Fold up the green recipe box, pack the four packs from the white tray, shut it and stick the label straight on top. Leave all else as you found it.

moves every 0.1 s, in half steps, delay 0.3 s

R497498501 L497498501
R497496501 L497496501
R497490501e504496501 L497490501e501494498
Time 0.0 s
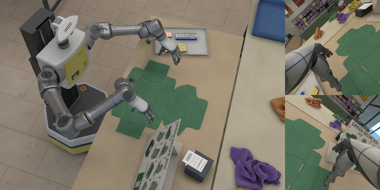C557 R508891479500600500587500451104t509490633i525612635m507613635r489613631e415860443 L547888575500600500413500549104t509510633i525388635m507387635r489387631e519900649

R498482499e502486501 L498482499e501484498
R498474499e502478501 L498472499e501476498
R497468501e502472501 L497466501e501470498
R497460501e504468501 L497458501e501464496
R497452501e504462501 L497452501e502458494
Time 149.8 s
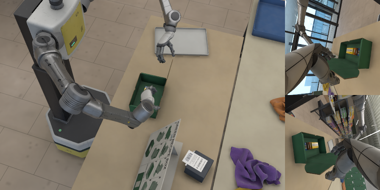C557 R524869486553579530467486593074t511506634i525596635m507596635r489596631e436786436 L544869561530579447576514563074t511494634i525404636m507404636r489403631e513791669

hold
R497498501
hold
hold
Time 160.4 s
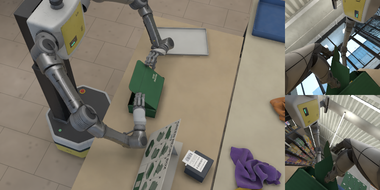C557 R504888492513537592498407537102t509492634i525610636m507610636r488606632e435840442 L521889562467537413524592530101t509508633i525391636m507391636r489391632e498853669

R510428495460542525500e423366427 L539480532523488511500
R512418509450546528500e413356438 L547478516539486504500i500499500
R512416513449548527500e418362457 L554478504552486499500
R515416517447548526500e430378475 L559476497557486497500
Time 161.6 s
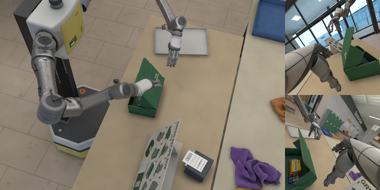C557 R518856497521596515586474545104t509490633i525609636m507613635r488613631e418789427 L550886566480591463501538592104t509510633i525388635m507387635r489387631e513814668

R548492596487538523500 L501548442530500501500
R530500589489528517500 L488552453520500499500
R509512581492518510500 L478554462510500497500
R491520572 L469556469
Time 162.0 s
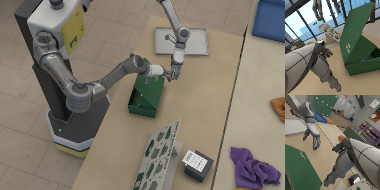C557 R529855516504600503598495518104t509490633i525609636m507613635r488613631e446784443 L553897554478597486500515599104t509510633i525388635m507387635r489387631e521810646

R484522558 L471548476
R488514532e519508518 L482528486
Re509502510
hold
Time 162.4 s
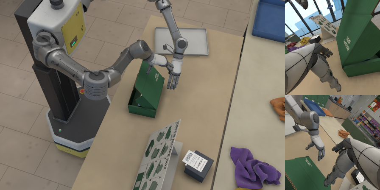C557 R529859530500600499600500510104t509490633i525609636m507613635r488613631e458786454 L548909547479597490500510599104t509510633i525388635m507387635r489387631e522817638

hold
hold
hold
L496498500
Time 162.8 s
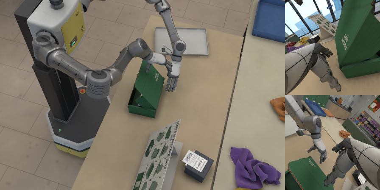C557 R529859532500600499600500510104t509490633i525609636m507613635r488613631e459786455 L547910546479597490500511599104t509510633i525388635m507387635r489387631e521818638

R496498499
hold
L498496499
hold
R496498500
R479510505 L492504499
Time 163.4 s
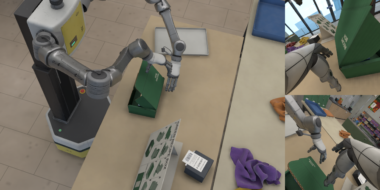C557 R529859532500600499600500510104t509490633i525609636m507613635r488613631e458786454 L547910547479597490500511599104t509510633i525388635m507387635r489387631e521818638

R455526510 L486510497
R439538513500498500500 L483514493
R437542514 L484514492
R439546513e498536493 L483514493
